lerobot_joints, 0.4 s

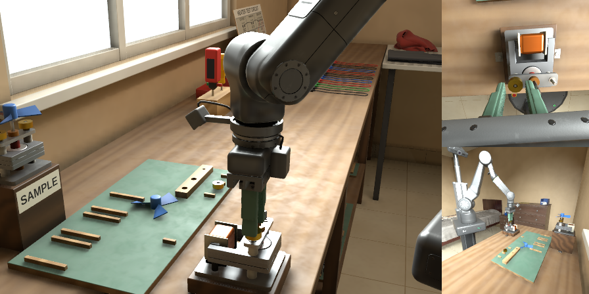R joints -57 35 102 0 42 35, 338 315 128, 0 0 -100, 37 -93 0, 31. Torso joints 491. Base. Camera -18 809 466, 61 -72 -35, -76 -65 0
{"j1.pos": -57.3, "j2.pos": 35.3, "j3.pos": 102.2, "j4.pos": 0.1, "j5.pos": 42.3, "j6.pos": 35.4, "grip.pos": 28, "t1.pos": 491.3, "forward.pos": 0.0, "left.pos": 0.0, "turn_left.pos": 0.0}

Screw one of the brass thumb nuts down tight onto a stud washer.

{"j1.pos": -57.3, "j2.pos": 35.4, "j3.pos": 102.0, "j4.pos": 0.2, "j5.pos": 42.6, "j6.pos": -18.7, "grip.pos": 28, "t1.pos": 491.3, "forward.pos": 0.1, "left.pos": 0.2, "turn_left.pos": 0.0}
